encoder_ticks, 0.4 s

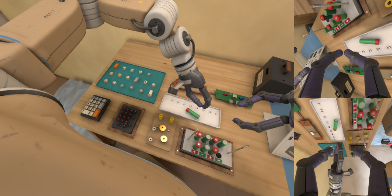R joints 116 38 -109 113 -41 23 -7, 377 -84 202, 0 60 -80, -100 -6 -4, 43, tips 0 -30 146, 0 30 147. L joints 96 27 -98 103 -45 11 64, 388 13 137, -1 -63 -78, 29 74 -60, 2, tips 0 10 146, 0 -8 147. Torso joints 466. Base. Head 35 56. Camera 84 40 523, 46 32 -83, 57 -82 0
3370,2481,808,3335,1586,2309,1965,43,0,-30,146,0,30,147,3145,2354,939,3225,1531,2175,2775,2,0,10,146,0,-8,147,466,0,0,2048,2445,2680

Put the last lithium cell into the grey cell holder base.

3371,2481,808,3335,1586,2308,1964,43,0,-30,146,0,30,147,3165,2308,920,3241,1487,2089,2830,63,0,44,146,0,-43,147,466,0,0,2048,2445,2680
